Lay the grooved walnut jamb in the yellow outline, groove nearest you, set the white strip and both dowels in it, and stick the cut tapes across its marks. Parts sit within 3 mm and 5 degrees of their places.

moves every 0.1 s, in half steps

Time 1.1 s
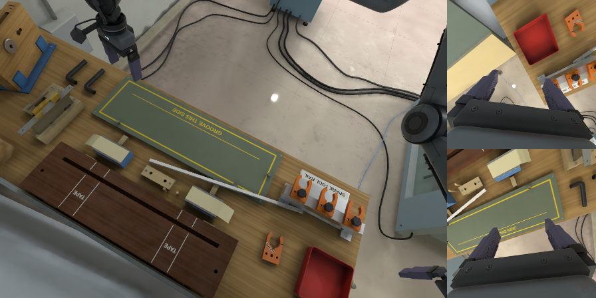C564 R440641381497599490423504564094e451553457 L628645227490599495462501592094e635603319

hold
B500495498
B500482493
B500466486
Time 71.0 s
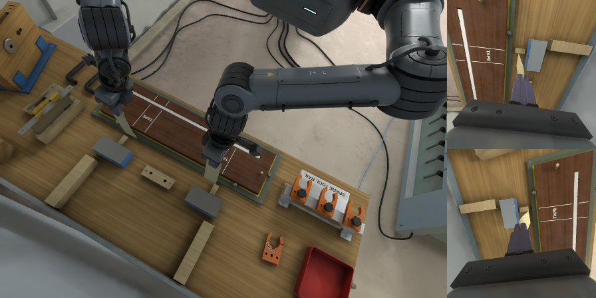C564 R433658353474597496545516588000e436565422 L509658312492599486451484414000e582564313

R516542534473504514500 L518542535476494514500
R523536542472500516500 L523536542472500516500
R528526551472500516500 L528526551472502516500
R530520555473500514500 L530520555473500514500
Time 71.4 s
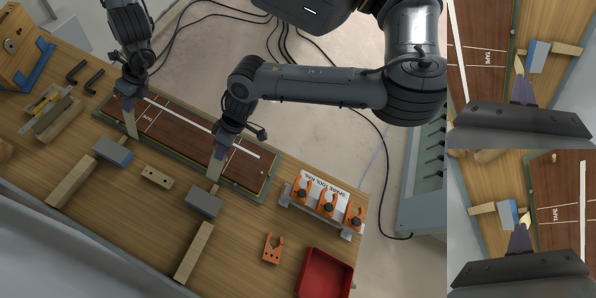C564 R438666363463590477544538581000e431570436 L514666322481592467456462419000e583568313

R531518557473500514500 L528518557473500514500e455508520
R528518551476500514500 L525516552476500514500e441492531
R524518546478498511500 L524516546480500512500e431492539
R523520542482498509500 L523518542482500509500e421492552
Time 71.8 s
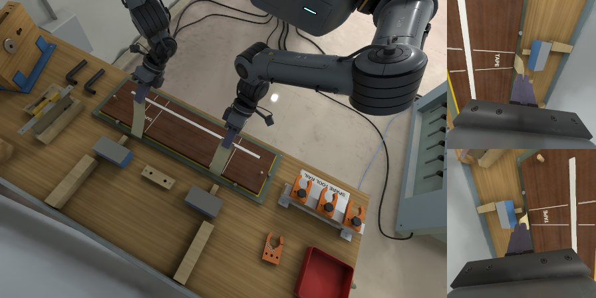C564 R444670374455581461539557572000e428576449 L520670333472583451461444427000e571568319

R521520541485500509500 L520520542484500507500e411490567
R519518534486500507500e502530561 L517516532488498505500e421492567
R514512524491500505500e502530564 L514510524491498505500e447504552
R509506515495500503500e502518545 L510506516493500502500e471512533
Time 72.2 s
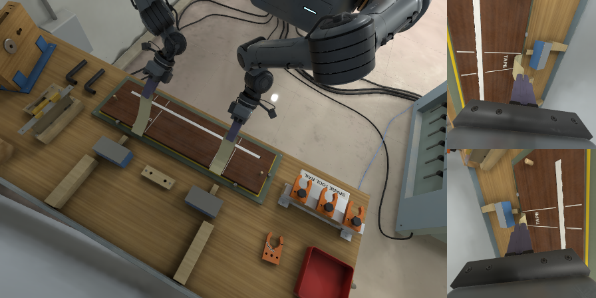C564 R448674382451574454536565566000e428582461 L524673341468576443464435433000e556567332

R505500507496500502500e501506527 L505504509496500502500e485510519
hold
hold
hold
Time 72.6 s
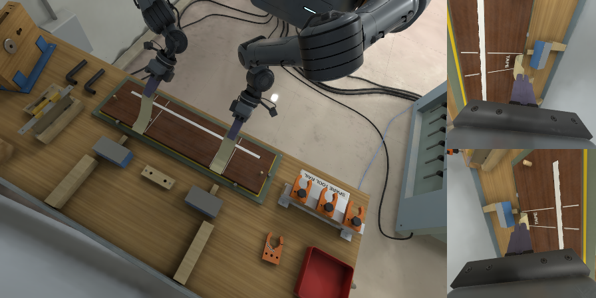C564 R449674383450573453536567565000e429583464 L524673342468574442465433434000e553568334

R500500500
hold
hold
hold
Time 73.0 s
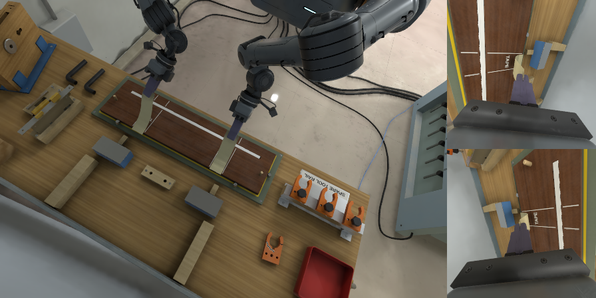C564 R449674383450573453536567565000e429583465 L524673342468574441465433434000e553568334

R502500501 L502500501
R500500503e501506511 L502502504
R502500504e502508517
R502500504e501506514 L500502503
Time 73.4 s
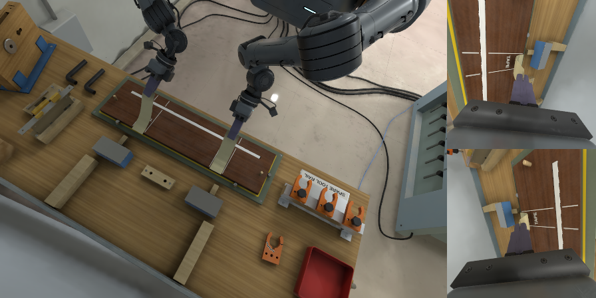C564 R449674383450573453536567565000e429584467 L525674342468574441465433434000e553568334

Re499504507
hold
hold
hold
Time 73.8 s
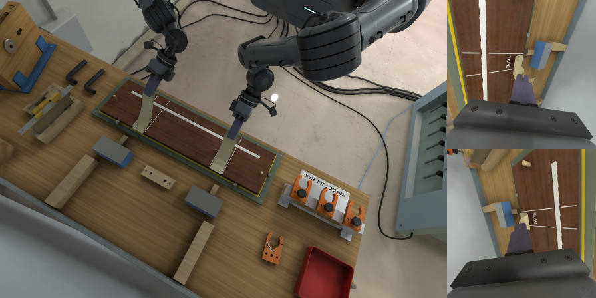C564 R449674384450573453536567565000e429584467 L525674342468574441465433434000e553568334

hold
hold
hold
L500502503
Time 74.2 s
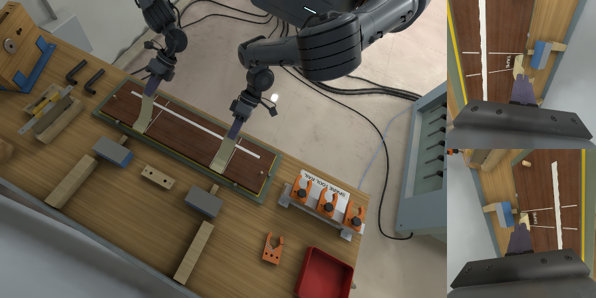C564 R449674384450573453536567565000e429584467 L525674342468574441465433434000e553568334

R500502503
L500502503
L500502503
R502500501 L500502503
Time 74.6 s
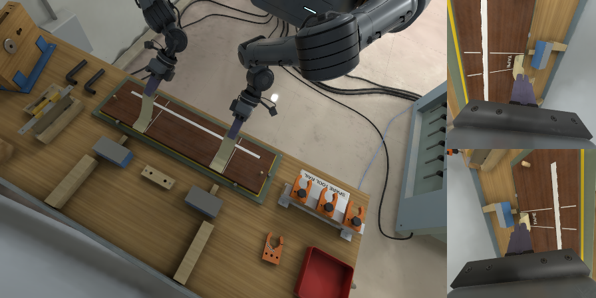C564 R449674384450573453536567565000e429584468 L525674343468574442465433434000e552569335

L500502503
L502502501
R500500503 L502502501
hold
